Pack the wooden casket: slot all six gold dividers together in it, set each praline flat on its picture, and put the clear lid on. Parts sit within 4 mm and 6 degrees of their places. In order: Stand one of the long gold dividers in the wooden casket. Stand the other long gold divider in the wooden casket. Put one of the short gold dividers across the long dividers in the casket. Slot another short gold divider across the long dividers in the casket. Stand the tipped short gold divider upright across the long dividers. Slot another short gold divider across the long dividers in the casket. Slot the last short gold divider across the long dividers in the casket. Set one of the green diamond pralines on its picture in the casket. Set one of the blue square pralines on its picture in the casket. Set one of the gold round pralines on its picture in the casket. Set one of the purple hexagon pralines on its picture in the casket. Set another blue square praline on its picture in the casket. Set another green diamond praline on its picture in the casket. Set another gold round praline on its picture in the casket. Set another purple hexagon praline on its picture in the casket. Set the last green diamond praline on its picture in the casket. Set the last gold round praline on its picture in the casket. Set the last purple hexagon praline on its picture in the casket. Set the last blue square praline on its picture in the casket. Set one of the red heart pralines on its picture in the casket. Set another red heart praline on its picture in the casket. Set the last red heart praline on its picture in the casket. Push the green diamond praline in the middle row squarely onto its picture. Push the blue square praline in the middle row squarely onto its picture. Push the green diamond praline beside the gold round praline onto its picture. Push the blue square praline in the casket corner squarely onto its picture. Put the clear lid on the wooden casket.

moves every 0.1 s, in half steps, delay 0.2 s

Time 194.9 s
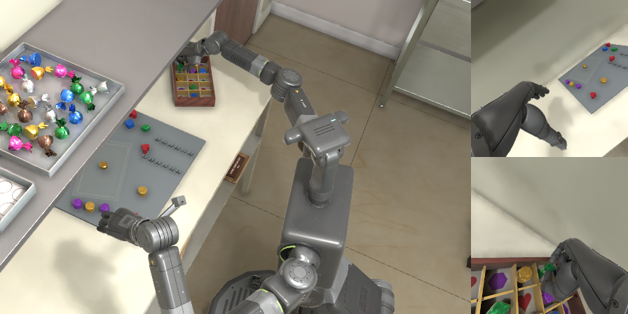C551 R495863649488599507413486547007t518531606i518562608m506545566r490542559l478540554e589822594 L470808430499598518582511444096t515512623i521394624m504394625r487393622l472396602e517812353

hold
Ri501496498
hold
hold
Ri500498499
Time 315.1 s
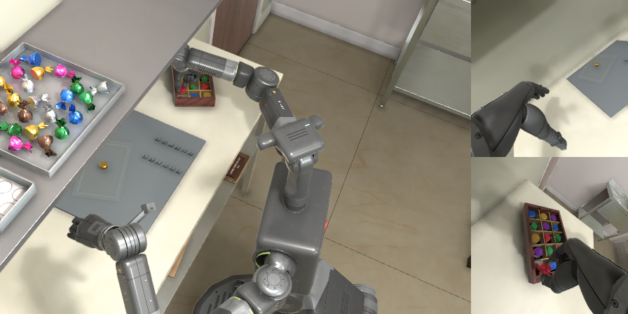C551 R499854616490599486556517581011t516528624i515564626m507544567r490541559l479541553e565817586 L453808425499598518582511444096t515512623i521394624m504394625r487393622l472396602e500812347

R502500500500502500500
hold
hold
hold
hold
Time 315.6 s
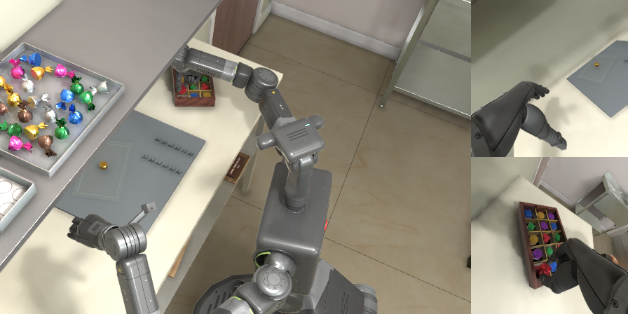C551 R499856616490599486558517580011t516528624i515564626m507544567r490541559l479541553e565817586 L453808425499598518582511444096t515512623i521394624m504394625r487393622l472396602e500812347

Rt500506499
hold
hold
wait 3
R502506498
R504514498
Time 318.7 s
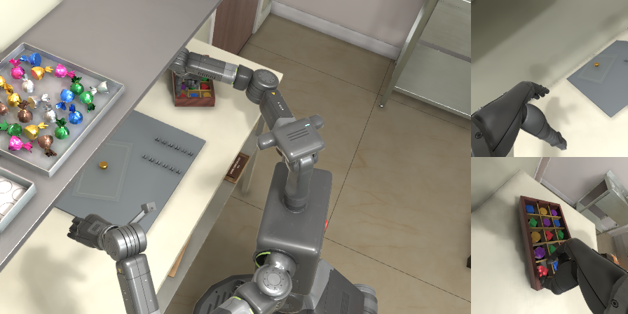C551 R499861616490598486558518580018t516523624i515568626m507544567r490541559l479541553e566819586 L453808425499598518582511444096t515512623i521394624m504394625r487393622l472396602e500812347

R502488498506502497500t499503500i500501500m500499503r500500502l500499502
R502482498511500493500t499505499m499500505r500500504
R500476496517500488500
R499474494519500486500t499503500m499501505r499500503l500500502e481482494
R500480496515500489500m500500502e481478494
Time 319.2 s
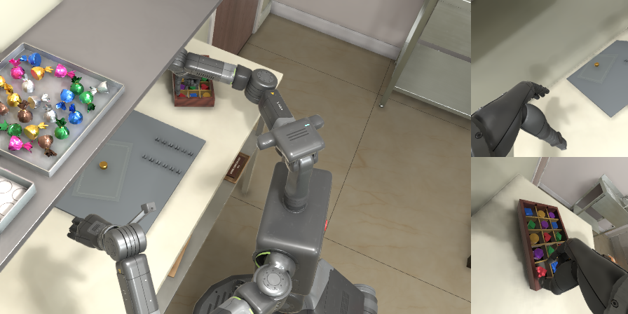C551 R499858616494599492559510580018t516524624i515569626m506543571r490541562l478540555e564818586 L453808425499598518582511444096t515512623i521394624m504394625r487393622l472396602e500812347

R502486498509500493500i500499499m500500502r500500502l500500502e492482497
Rm500500501r500500502l500500502
hold
Rm500500501r500499501
Rr500499501l501500501
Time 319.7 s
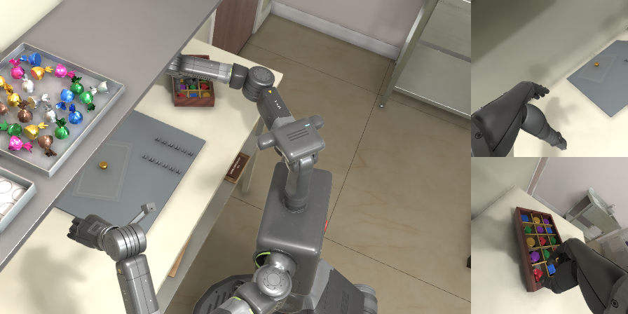C551 R499856616500600500559501580016t515525625i515569625m506543574r490541565l478540558e562815585 L453808425499598518582511444096t515512623i521394624m504394625r487393622l472396602e500812347

hold
hold
Rl500499501
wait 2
Rt504502500i499504501m500500501
Rt528515497i500521500m499500514r500500505l500500501
Rt548534485i501549491m498529546r498510535l500500514
Rt548552468i508560479m497582544r494552554l493523540
Rt522560456i511553473m499602516r493596532l482565537
Rt496550461i509527481m500580488r493595498l481578514
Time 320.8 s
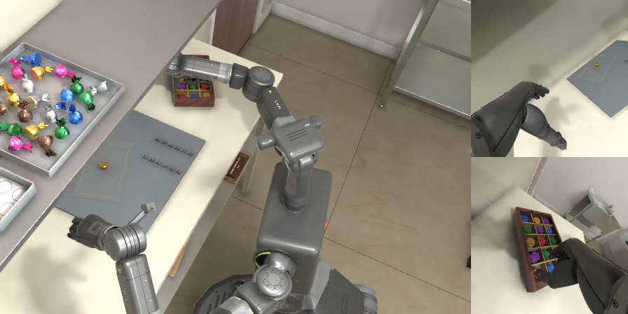C551 R499856616499600499559501580018t552544619i515602623m505552606r490541587l479538568e562815585 L453808425499598518582511444096t515512623i521394624m504394625r487393622l472396602e500812347

Rt487529477i505511490m501536481r498559477l485559490
Rt495509492i501499501m500508494r500520484l496521490
Rt497494506i494478518m500480512r501496503l498504497
Rt493479513i491445529m499432515r502456521l501485509
Rt481465512i492419522m501403483r506411505l511444508
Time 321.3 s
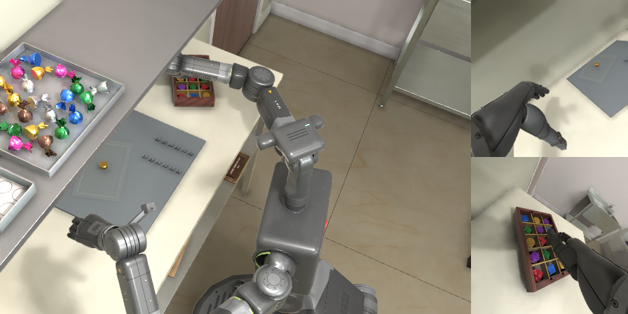C551 R499856616499600499559501580028t560601575i526640601m504647608r482644599l459616592e562815585 L453808425499598518582511444096t515512623i521394624m504394625r487393622l472396602e500812347

Rt469455501i497431508m502420456r507409466l518425479
Rt472462496i500461498m502461453r505441450l516441460
Rt481476494i501487498l510476463
Rt492490496i500496499m501499492
Rt496495496i500495499r500499494l501500495
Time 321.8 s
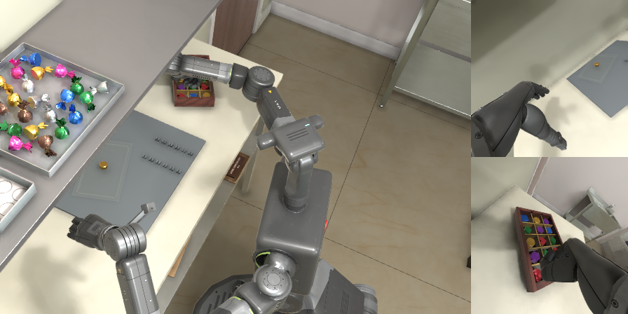C551 R499856616499600499559501580000t526549584i517553626m506544577r490540573l477538566e562815585 L453808425499598518582511444096t515512623i521394624m504394625r487393622l472396602e500812347

R492496503500492500500t497498498r500500495l500501496
R477496510502480500500t497498499i500497499
R475498512502460500500
R491502507502438500500
R518504496500432500500
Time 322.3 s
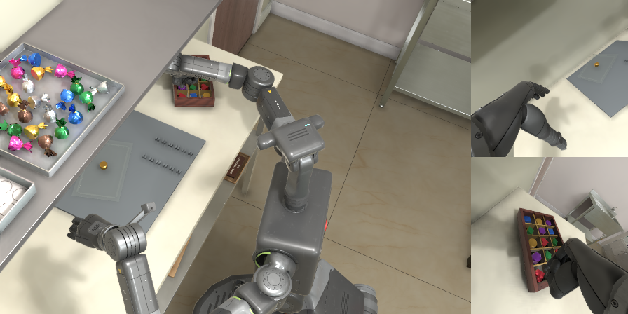C551 R496856618500600500552500585000t521544580i517548625m506544575r490540566l478539560e561815585 L453808425499598518582511444096t515512623i521394624m504394625r487393622l472396602e500812347

R541504484500444500500
R541502482500466500500
R523502488
R505500493500496500500
hold
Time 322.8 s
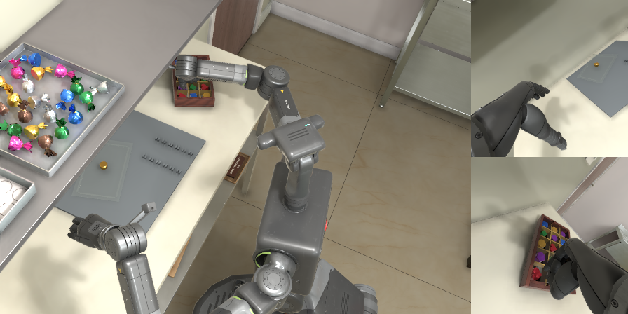C551 R502857616500600500511500599000t521544580i517548624m506544575r490540566l478539560e578816589 L453808425499598518582511444096t515512623i521394624m504394625r487393622l472396602e500812347

hold
hold
hold
hold
hold
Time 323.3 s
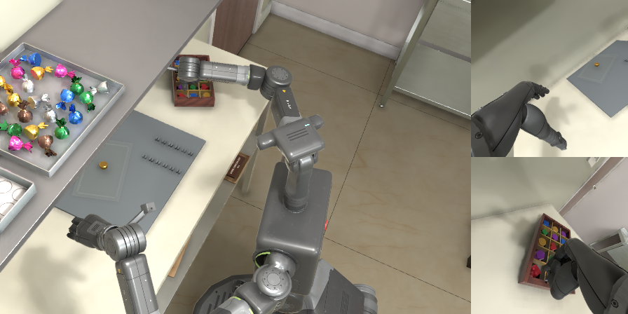C551 R501857616500600500511500599000t521544580i517548624m506544575r490540566l478539560e578816589 L453808425499598518582511444096t515512623i521394624m504394625r487393622l472396602e500812347

R500500498506500499500
R499502494516500499500
R497510490530500497500e492500499
R493514487542500496500
R491516487548500496500
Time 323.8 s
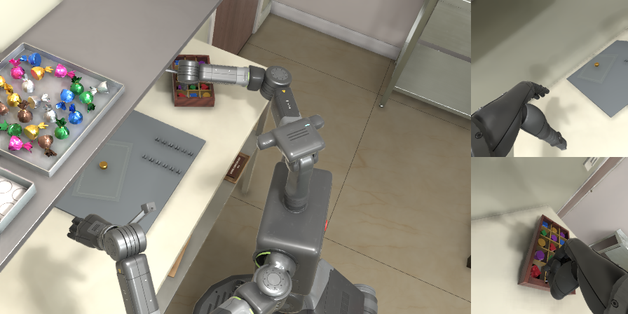C551 R501858615501599510511490599000t521544580i517548624m506544575r490540566l478539560e577817589 L453808425499598518582511444096t515512623i521394624m504394625r487393622l472396602e500812347

R493518485550500495500
R495514488538500496500
R497512492526500498500
R500508496512500499500
R502510498
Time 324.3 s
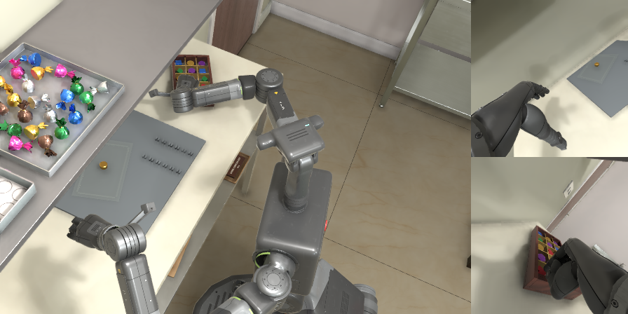C551 R499862614504590543510457590000t521544580i517548624m506544575r490540566l478539560e571819588 L453808425499598518582511444096t515512623i521394624m504394625r487393622l472396602e500812347

R502506500
R502504500
hold
hold
R500498500i500501500
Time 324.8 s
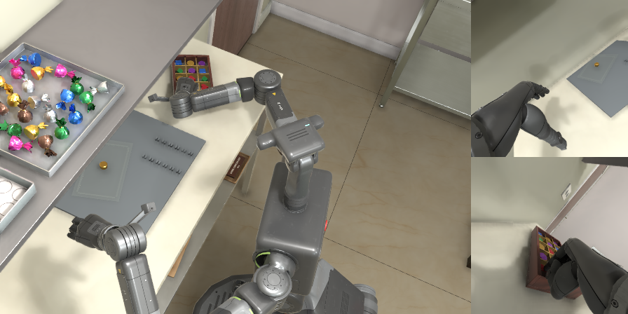C551 R499864614505589545510455589000t521544580i517548625m506544575r490540566l478539560e571820588 L453808425499598518582511444096t515512623i521394624m504394625r487393622l472396602e500812347

R500498502
R500498504
R502496504i499503501
Ri500499500
Ri500498500
R500492500
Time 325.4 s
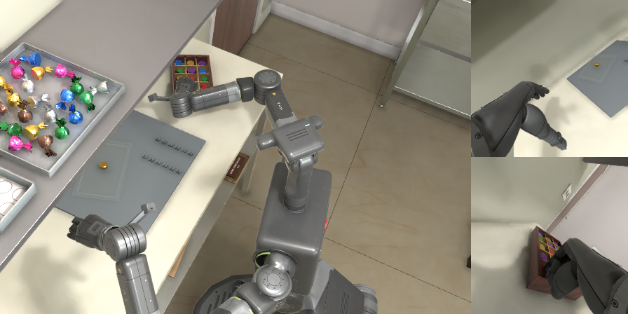C551 R499864615505589545510455589000t521544580i517550625m506544575r490540566l478539560e571820588 L453808425499598518582511444096t515512623i521394624m504394625r487393622l472396602e500812347

R502488500
R504484502490500501500
R507484505474500502500
R513478515452502504500
R516472521438502506500
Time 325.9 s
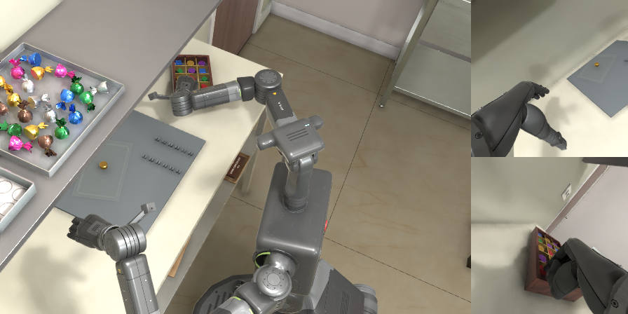C551 R499862615504591541510459591000t521544580i517548624m506544575r490540566l478539560e573819588 L453808425499598518582511444096t515512623i521394624m504394625r487393622l472396602e500812347

R514472517444500507500e531478505
R509480509460498506500
R506490503478498504500
hold
hold
